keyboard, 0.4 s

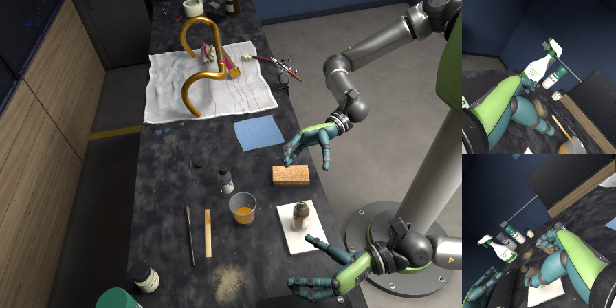R 122 664 540, -29 24 -93, -95 0 30, 85, tips 15 -3 125, 21 97 125, 4 96 125, -13 97 122, -28 96 106. L 79 687 288, -87 20 45, 46 0 89, 96, tips 15 8 124, 21 -102 125, 4 -102 126, -13 -102 122, -28 -101 104. Camera 825, -8 75 66, 99 11 0

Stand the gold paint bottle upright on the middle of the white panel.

esc
